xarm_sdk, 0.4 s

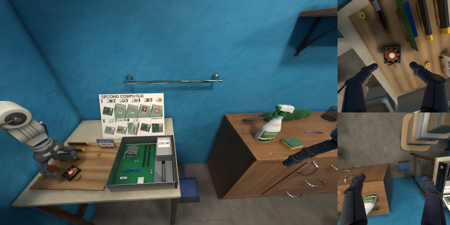R 299 -363 1109, 0 0 -100, 0 100 0, 126, tips 0 -74 146, 0 74 147. L 323 531 875, 0 -1 -100, 96 -27 1, 73, tips 0 45 146, 0 -45 146. Base. Camera 105 11 1395, 79 9 -60, 11 -99 0
right.set_servo_cartesian([299.0, -362.8, 1109.4, -179.9, -0.1, 180.0])
right.set_gripper_position(850)
right.move_thumb(0.0, -74.4, 146.1)
right.move_index(0.0, 73.7, 146.7)
left.set_servo_cartesian([322.7, 530.8, 874.8, 179.7, 0.3, 74.1])
left.set_gripper_position(494)
left.move_thumb(0.0, 45.0, 145.7)
left.move_index(0.0, -44.9, 146.2)
base.move(0.0, 0.0, 0.0)

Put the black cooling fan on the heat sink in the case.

right.set_servo_cartesian([299.6, -362.9, 1109.3, -179.9, -0.1, 180.0])
right.move_index(0.0, 73.6, 146.8)
left.set_servo_cartesian([319.7, 536.5, 849.3, 179.8, -0.1, 74.1])
left.set_gripper_position(497)
left.move_thumb(0.0, 44.6, 145.7)
left.move_index(0.0, -44.8, 146.1)
